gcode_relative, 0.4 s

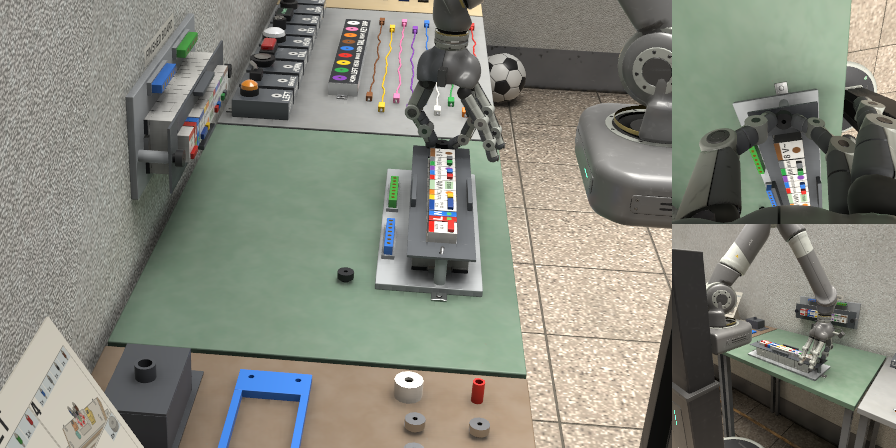R 363 -311 86, 0 0 -100, -98 21 0, 17, tips 0 -21 175, 30 99 175, 0 19 177, -30 98 175. Camera 417 1530 837, 7 -89 -45, -100 -9 4

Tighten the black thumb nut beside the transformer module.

G91 G1 X-0.3 Y0.8 Z0.1 A0.0 B0.3 C-6.4 S2.2
